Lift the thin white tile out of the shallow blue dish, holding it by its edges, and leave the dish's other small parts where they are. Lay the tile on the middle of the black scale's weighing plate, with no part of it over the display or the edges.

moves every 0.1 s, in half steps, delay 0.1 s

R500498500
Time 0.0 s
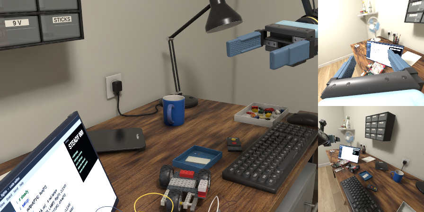C517 R538521397414517452451493587094e638420382

R499504509500502497500
R495512521499504494500
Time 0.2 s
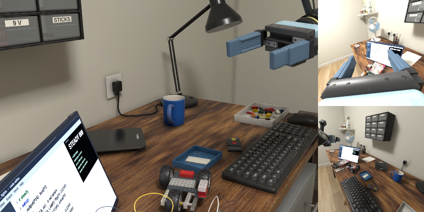C517 R538521397414518453451494587094e637421382

R490524542499510487500
R485538563499514477500
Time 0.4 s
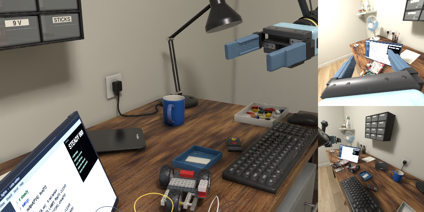C517 R537523400413519454452495588094e637421383

R483548576496518470500
R483552579498522469491
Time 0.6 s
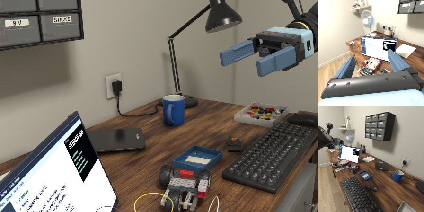C517 R535529410413530460459502591094e633422387

R486550576499522467500
R487548570499522467490
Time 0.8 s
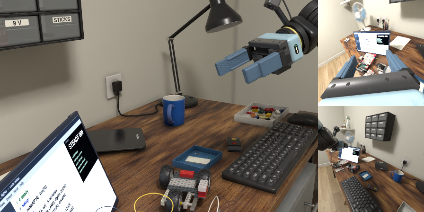C517 R533535418414539467467507594085e631423389

R489550568499522467500
R489550563499524467491
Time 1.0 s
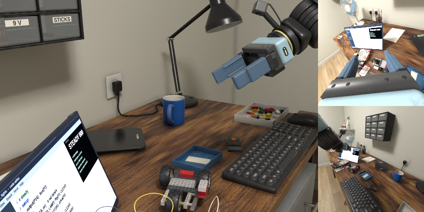C517 R532540425417549473475511596076e628424391

R489552563502524467500
R489552563502522467491
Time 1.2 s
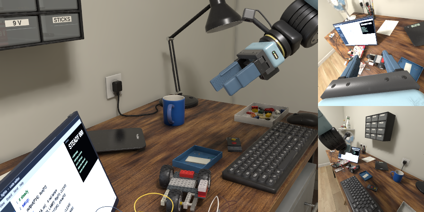C517 R531546432422559480485514598067e625425393

R490554562502524467500
R492558560503524468490e452518512
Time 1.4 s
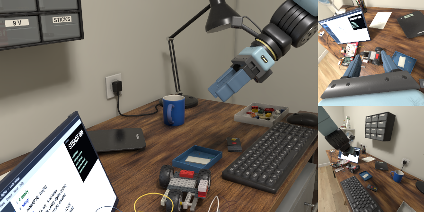C517 R530552439428568486495515599058e622427395

R494560560505524469500
R492564560505524469490
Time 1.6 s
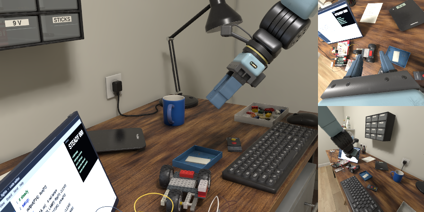C517 R529557444433574491503514599049e619428395

R493568561504526471500
R493576561505526472500
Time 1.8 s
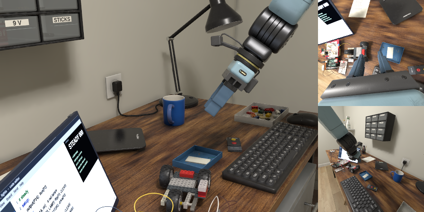C517 R528566452444583500516511598040e609433398

R494582557505526472500
R495584553506524475500
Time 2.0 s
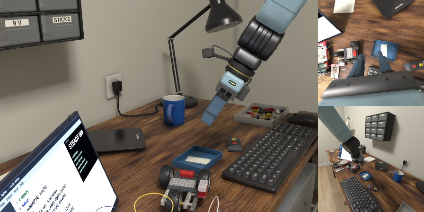C517 R528573457450587505524508597040e605435399

R496576544505520479500
R497564535504516483500
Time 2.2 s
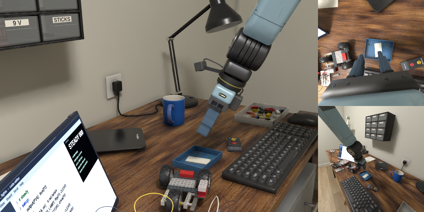C517 R527582462459591510532505595040e596441400

R498546523504512488500
R500532514502508494500
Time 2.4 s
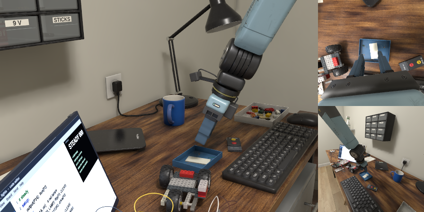C517 R527589466465593513538501592040e585448400

R498516506502504497500
R498504503
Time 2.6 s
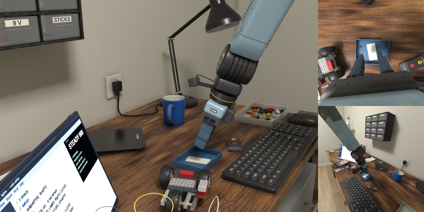C517 R527591467466593514540500592040e584449401

R497498500
hold
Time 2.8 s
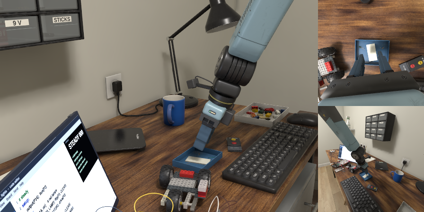C517 R526592467467593515540500592040e583450400

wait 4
R500494497
hold
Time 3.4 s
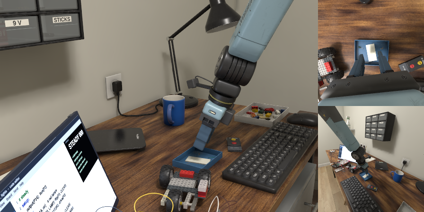C517 R526592467467593515540500592040e583450400

hold
hold
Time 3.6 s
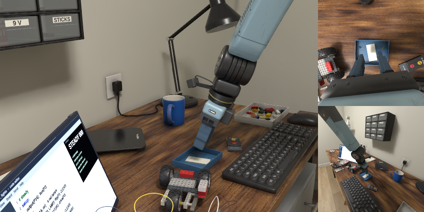C517 R526591467467593515540500592040e583449400

R496508502
R489518505
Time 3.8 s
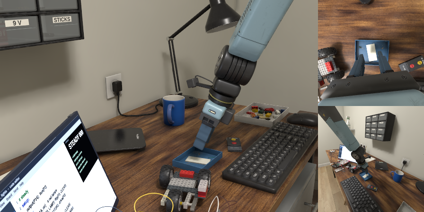C517 R526591467467593515540500592040e583450401

R483532507
R478540507e472534522
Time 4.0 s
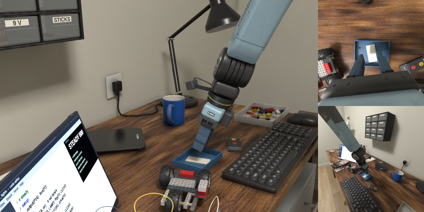C517 R525594468467593515540500592040e581452403

R485540504e477530523
R494528501e488520521
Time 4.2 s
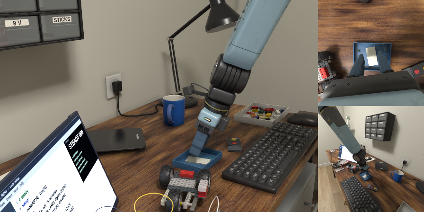C517 R522599469467593515540500592040e578456405

R499518502
R498512499
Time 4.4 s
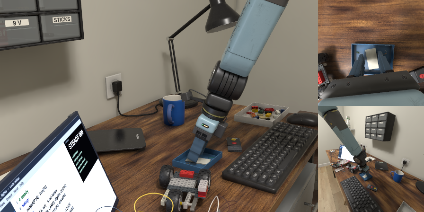C517 R522602469467593515540500592040e577457407

hold
hold
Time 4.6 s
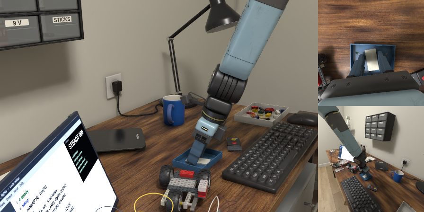C517 R522603469467593515540500592040e577458407

hold
R501496498500500500496
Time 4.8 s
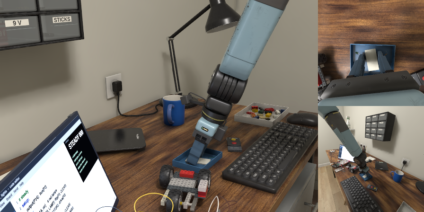C517 R522603469467593515540500592040e577458407

hold
hold
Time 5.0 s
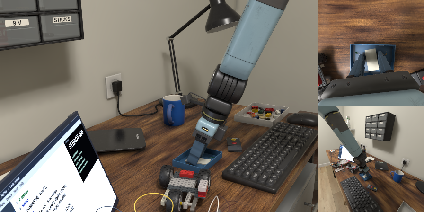C517 R522603469467593515540500592037e577457407

R498498499500500500496
hold
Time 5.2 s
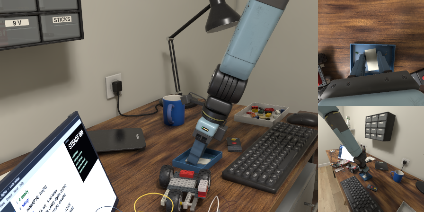C517 R522603469467593515540500592033e577457407

R500498500500500500496
hold
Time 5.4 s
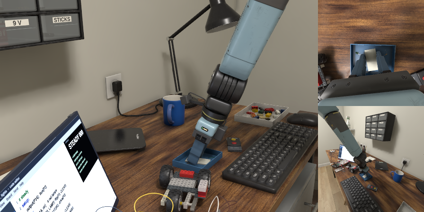C517 R522603469467593515540500592032e577457407

hold
hold
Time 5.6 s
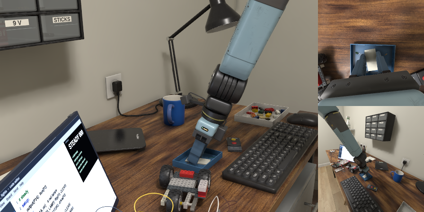C517 R522603469467593515540500592031e577458407

R500496500500500500496
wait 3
R501484498
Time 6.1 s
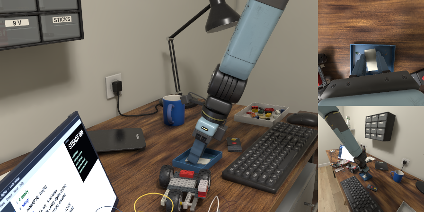C517 R522603469467593515540500592031e577457407

R497466500
R485446507
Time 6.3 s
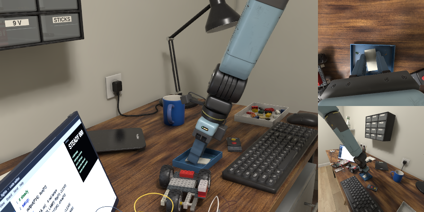C517 R522602469467593514540500592031e578457406

R468436517500502500500
R441440532500504500500
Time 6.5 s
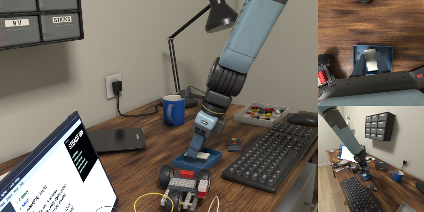C517 R520595470467593514540500592031e577455400

R419456545500508500500
R406476553500510500500
